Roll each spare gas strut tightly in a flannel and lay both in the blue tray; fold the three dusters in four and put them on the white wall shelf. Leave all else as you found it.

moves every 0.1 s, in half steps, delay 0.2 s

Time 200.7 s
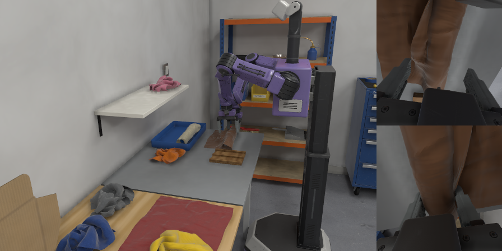C519 R566679736495600502405495530052e605575793 L554666702508600497595491470093e545557639

L500530500501500504500
L498556501502500508500
L499568498
L500558500e498532520
L500550500e495534512
L500544500501500502494
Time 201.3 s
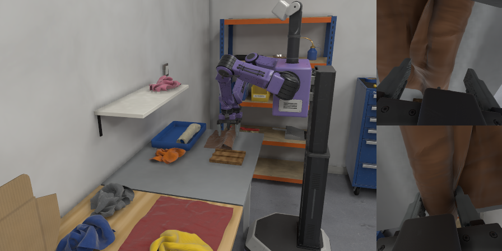C519 R566679736495600502405495530052e605575793 L554673702506600498595494470093e545560642

L501530498
L504514499502500499494
L508502498
L510496497500500500494
L507490496
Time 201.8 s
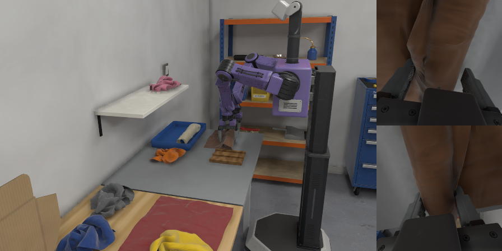C519 R566679736495600502405495530052e605575793 L554681702505600499595495470083e545566645

L504488499500500500494
L502490499
L500494500500500500494
hold
L500498500500500500494
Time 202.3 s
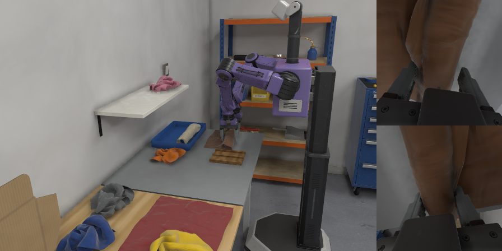C519 R566679736495600501405495530052e605575793 L555679702505600499595495470071e545564644

L502500499
L502500499500500500494
hold
L502500499500500500494
hold
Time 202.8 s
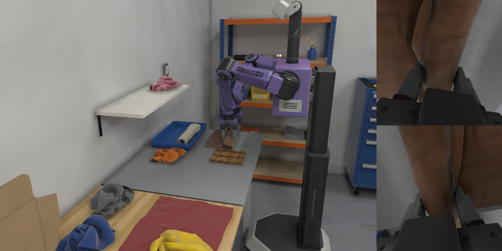C519 R566679736495600502405495530052e605575793 L555679702505600499595495470053e545564644

hold
hold
R500492500499502496500 L502492499499500496494
R500484500498502494500 L502484499498500494500
R498478501498502492500 L502478499498500492500
R498476501497502490500 L501474498497502490500
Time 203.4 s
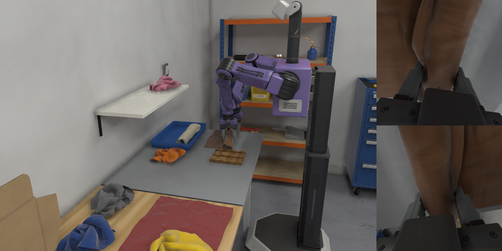C519 R566678736496600501405496530052e605575793 L555679702506600499595494470052e545564644

R498482501495502483500 L501480498494502481500
R498490501492502473500 L502488499491500471500
R496494501490502466500 L500494500489500464500
R496496501488502462500 L500498500488502460500
R498496501488502460500 L500496500488502460500
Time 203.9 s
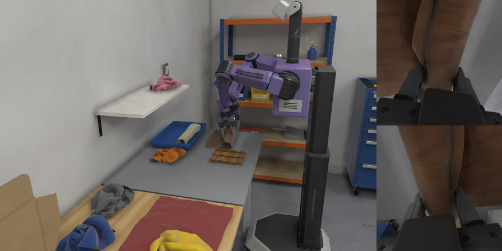C519 R566675736509600497405509529052e604573792 L555675702518598495594481471052e543566641

R498496501490502459500 L502496499488502460500
R498494501490502459500e470524478 L501494498488500460500
R498494501490502459500 L502494499490500459500
R496494501488502460500 L500492500490500459500
R496494501488502460500 L498492501488502460500
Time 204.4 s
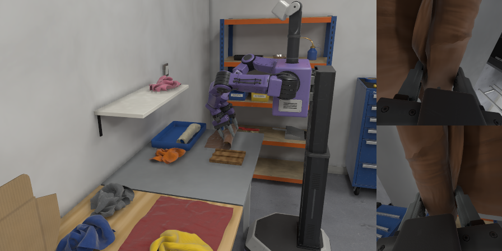C519 R565675736537592489412539527052e598576788 L555675702545588486584453474052e541578641

R496494501488502462500 L498492501488502460500
R498494501491502463500 L498492501488502462500
R498494499494502473500 L500492500493502471500
hold
hold
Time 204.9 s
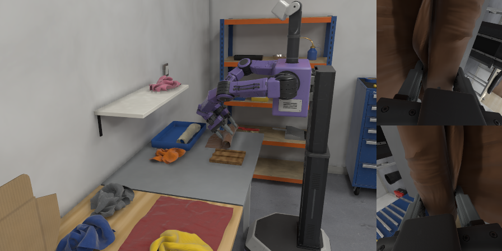C519 R565674736561577481427564523052e591583781 L554674702568570479567429479052e544591646

R502498499
hold
hold
hold
R502490499499502498500 L504488499499500496500
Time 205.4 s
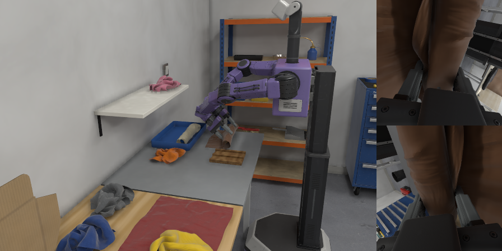C519 R565674736564574480429567522052e589584779 L554674702571567478564426480052e546594648

R503482497498502494500 L506480498498500494500
R505476496500500492500 L508474498497500490500
R505474496499500490500 L508472498499500490500
R505474496499500490500 L508472498498500488500
R505474496497502490500 L508474498499502490500
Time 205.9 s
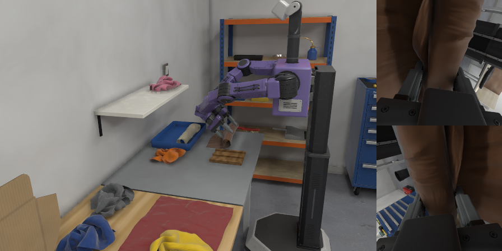C519 R565671736566572479431570521052e589583779 L555672702573565478562424481052e545594648

L506480498498502492500
hold
hold
hold
hold
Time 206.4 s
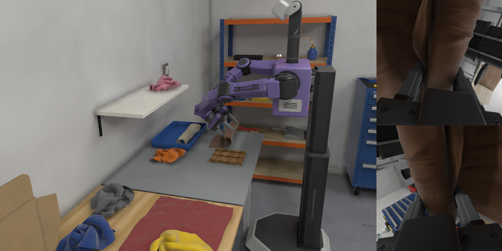C519 R566668736570568478435573520052e589582779 L556668701576561477558421482052e545593648

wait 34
R492508502 L494508502
R483518505 L485518505502500499500
R473528508503500503500e489528485 L475528508502500501500
R467532510505500509500 L469532509504500507500
R467534508507500517500 L467534510507502517500
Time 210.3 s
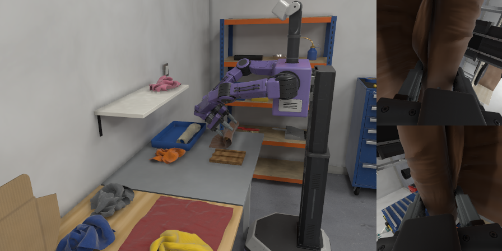C519 R565669736570568478435573520052e588583778 L555669702576561477558421482052e546595649

R471532507510502526500 L471528509509502524500
R478524504511502528500 L481520506508502527500e487480483
R489516503509502529500 L489512503508500527500e479468473
R494512502508502525500 L494508502509500524500e477468473
R494508502507502523500 L496506501508500520500e483464478
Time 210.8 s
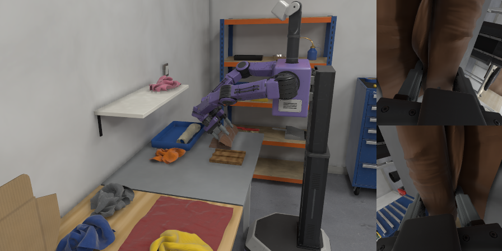C519 R559676738561577481427564523052e588586777 L549676704568570479567429479052e548597651

R496504501507502515500 L498502501507502515500
hold
R499498498503502503500
hold
hold
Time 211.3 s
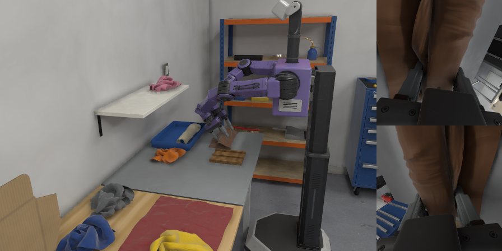C519 R558678738550585485419552525052e591583781 L548678704557580482577440477052e545591647

hold
L500494500501500498510
L496488501501500498513
R500498500 L492484500501500502500
L490486501502502508507
L488484502503500510500
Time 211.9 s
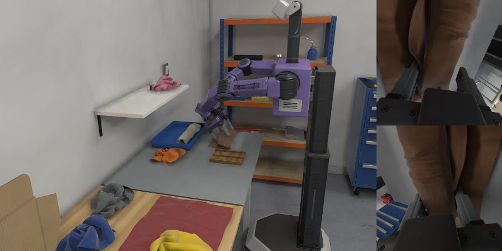C519 R558678738549586485418551526052e591583781 L548677704557580483577440476065e545590647

L490482501504500513504
L493482496506500519500
L498482492509500529503
L501482489510500534500
L503482489513500536504
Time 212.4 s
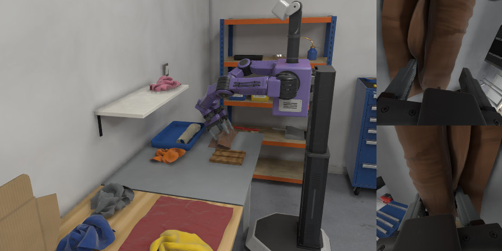C519 R558678738549586485418551526052e591583781 L545673705551585485581447475076e543584645

L503482489513500536500e496428468
L503482489511500536503e503430474
L502480487511500536500e507432481
L503480489511500536504e514430490
L500478487512500538500e520428498
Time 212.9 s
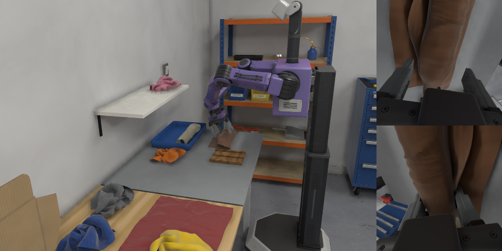C519 R558678738549586485418552526052e591583781 L546670702527596492592472471086e542569639

L501480489511500536500
L502484491508500525500
hold
hold
hold
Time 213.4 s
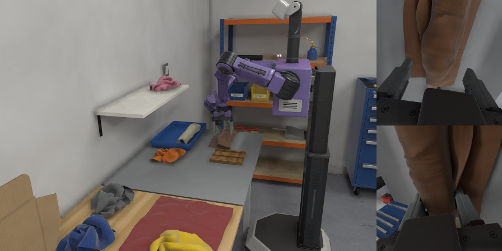C519 R558678738549586485418551526052e591583781 L546666700502600500595498470090e545555638

hold
L500500500
R500496500500500500510
R498492501500500500508
R494486502500500500519 L499498496
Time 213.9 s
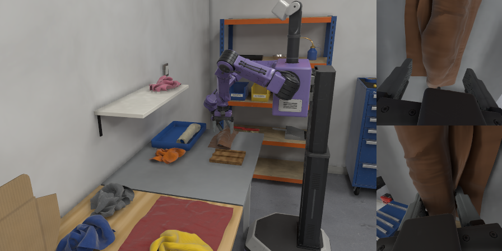C519 R558678738549586485418552526052e591583781 L546666700500600500595500470090e546554638

R489476503502502506500 L488492483
R484470503505500511515 L478486469
R488472493509500522500 L473482460499500496500
R493482483512500532503 L475484459497500490500
R495488476512500540500e526464523 L478484463496500487500
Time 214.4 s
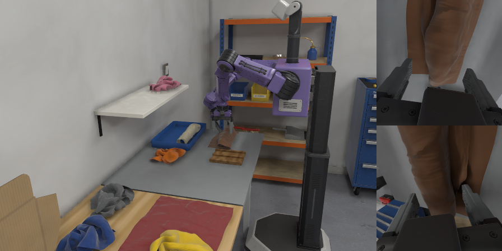C519 R556675739547587485417549526077e591580782 L544665698500600500595500470090e546553636

R496490474513500544500e525468522 L479484465495500485500
R496490472513500544500 L479484467493500485500
R496490472513500544500 L479486467493500485500
R497498470511500543500 L480488468496500487500
R497506470510500541500 L479492473496500487503
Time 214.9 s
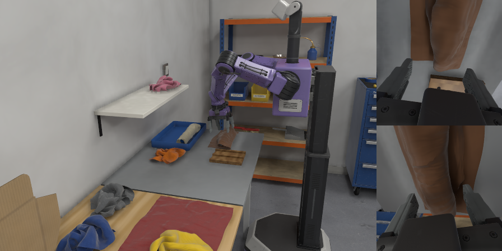C519 R555672734521598494407522530080e595573785 L539661690509600498595491470090e543554626

R497512470512500538500 L481494479497500489500
R495512470511498536497e484492482 L482494481497500489500
R495512470511498536500e482498481 L482494481497500489500
R495512470511500536494 L483494480497500489500
R496516478508500527500 L488496487
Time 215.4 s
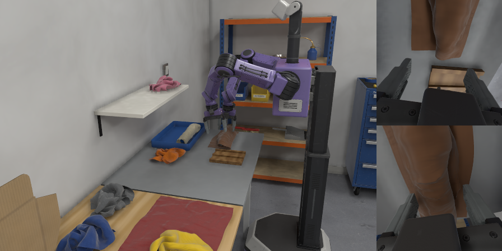C519 R554673728492600503405491531080e595568783 L535659684518598495594481471093e541556621

R495520489502500514497 L494498494
R493522498
R493522504
R497516503500500500500
hold
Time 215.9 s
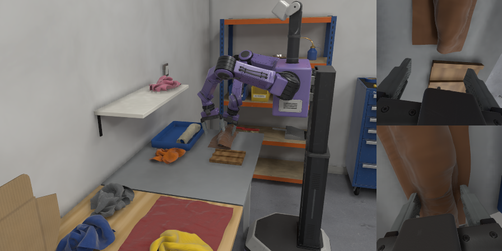C519 R553676724476597508408475529071e591570780 L533659682523597494593476471093e541558619

hold
hold
hold
R500500500500500500491
hold
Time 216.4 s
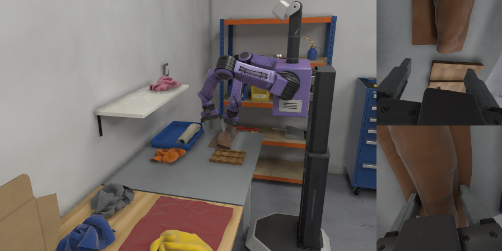C519 R552678724476597508408475529071e591571780 L533659682523597493593476471093e541558619

hold
R500500500500500500491
hold
R500500500500500500491
hold
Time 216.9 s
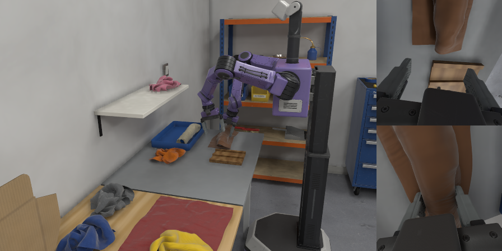C519 R552678724476597508408475529053e590571780 L533659682523597493593476471093e541558619

hold
hold
R500500500500500500491
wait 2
R502486499498500494500
R506470498497500489500
R507456496495500483500
R509452495494500481500
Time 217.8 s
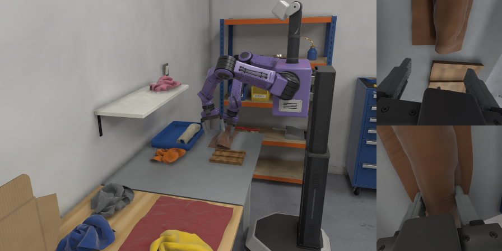C519 R553678725478597507407476529052e591571780 L533659682523597493593476471093e541558619

R510458497492500475500e514486512
R510472497490500467500e507502508
R508484498487500464500e501512504
R507490496486500462500e496516499
R507492496486500462500
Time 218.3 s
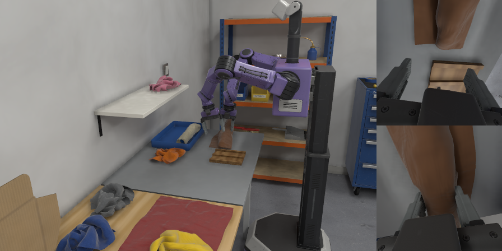C519 R554671724496600502405495530052e593567781 L533659682523597493593476471093e541558619

R509490495488500462500
R509490495488500462500
R507488496486500462500
R508488498486500462500
R506488498486500462500
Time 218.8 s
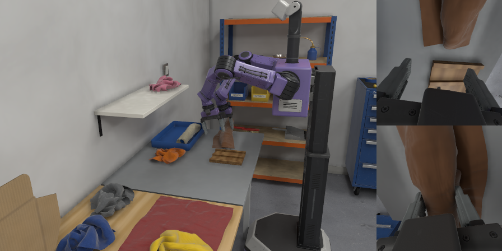C519 R556670724524597494408525530052e591571780 L533659682523597493593476471093e541558619

R508488498488500462500
R505488496489500464500
R505490496492500473500
hold
hold
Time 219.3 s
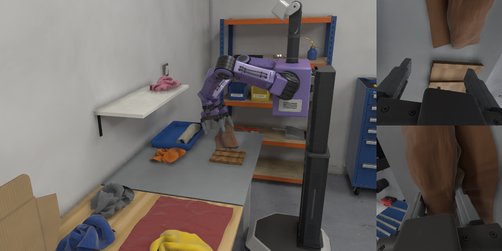C519 R557668723549586485418551526052e587576776 L533659682523597493593476471093e541558620

hold
hold
hold
hold
R502496499
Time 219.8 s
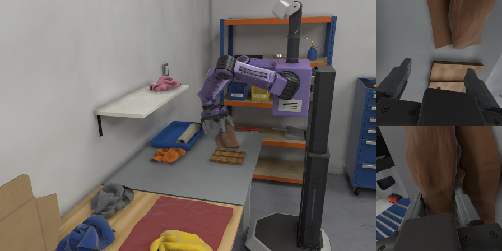C519 R557668723552584484420554526052e586577775 L533659682523597493593476471093e541558620

hold
hold
hold
R498502501499500496500
R496508501498500494500
R494514502497500490500e493528492
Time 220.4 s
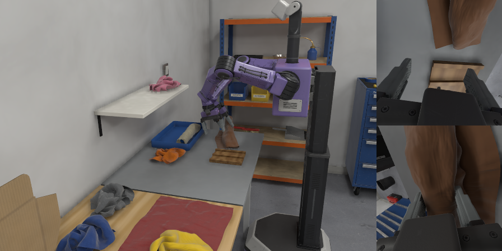C519 R557668723552584484420554526052e586577775 L533659682523597493593476471093e541558620

R492516500497500490500e492530488
R490516501498500492500
R486516502498500494500
R485518505498502494500
R485518505
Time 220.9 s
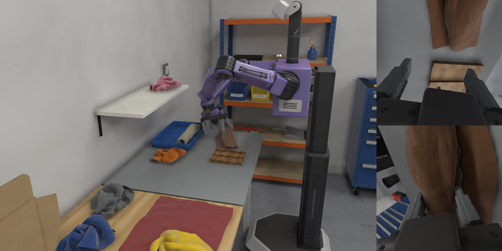C519 R556672723557581482423559524052e584582773 L533659682523597493593476471093e541558619

R485518505502502499500
R485516505505500503500
R485514507506500506500
R487512504504500507500
hold
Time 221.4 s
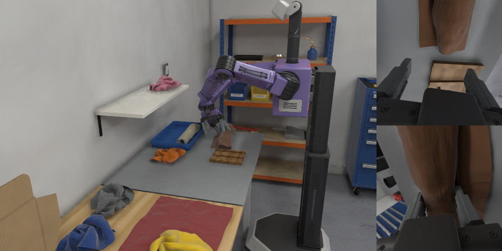C519 R553676724557580482424560524052e583586769 L533659682523597493593476471093e541558619

hold
R498500501
hold
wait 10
R496496501501500502510
R492490502501500502525
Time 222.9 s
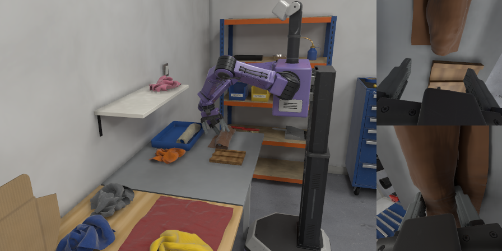C519 R551677725555582483422558525052e582587769 L533659682523597493593476471093e541558619

R485478505502500506500 L504504507
R484474509505500511503 L510510518501500502500
R492474515509500524500 L521518533502500508500
R503480524511500536505 L528522546505500517500e505496538
R513484529513500542500 L537526554507500523500e510488547
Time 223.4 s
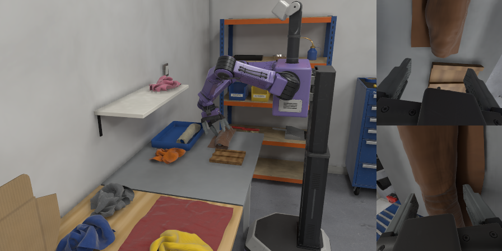C519 R549674726552584484420554526080e582584770 L534660683523597494593476471093e541558620

R516486531513500544503e550450562 L538526557508500527500e515484556
R516486531513500544500 L538526557508500527500e520482565
R513488529513500544500 L535526554508500527500
R513494523513500542500 L528524544508502527500
R513502517512500540500 L520520532510502526500
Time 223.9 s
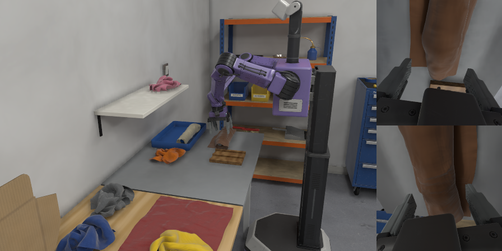C519 R551671732524597493408525530088e591574781 L541665695506600498595494471093e543556631

R512506513512500538500 L515518523509500524500
R510508512512498538500 L510518518509500524500
R510508512511498536500e524490516 L510518518508500525500e544478562
R512508511511498536500e522498516 L510518518508500527497e543486558
R512508513511500536500 L512518519508500527500e537494552
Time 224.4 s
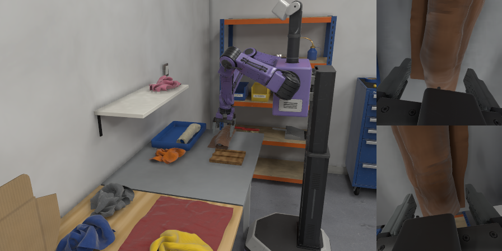C519 R554671736495600502405494530088e598567787 L545670701487599504595513470093e550551644

R510508512511500536496 L512518519508500525496e526506544
R504514507508500527500 L505520515506500519500e512516532
R497522503505500517496 L497524509504500513496e499524519
R490528503503500510500 L491528505502500508500e490530509
R490530501502500506500 L490530503502500506500e487532504
